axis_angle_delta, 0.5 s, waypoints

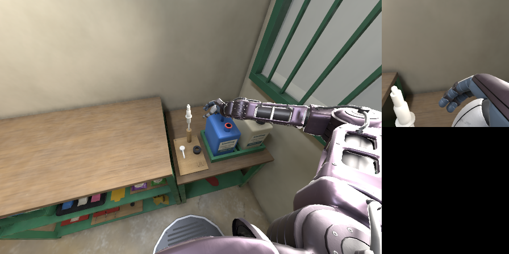R 563 -207 311, 29 63 -72, 91 -42 0, 43, tips 12 12 105, 20 66 105, 5 69 105, -8 33 55, -18 33 50. Base. Head -14 49. Camera 127 -22 735, 64 -16 -75, -25 -97 0

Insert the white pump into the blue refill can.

position: 5.2 6.0 -3.2; rotation: 0.80 -0.40 -0.45 12.7; gripper: 4.2; thumb: 0.0 0.0 0.0; index: 0.0 0.0 0.0; middle: 0.0 -0.2 0.0; ring: 0.0 0.0 0.0; little: 0.0 -0.1 0.0
base: 0.0 0.0 0.0
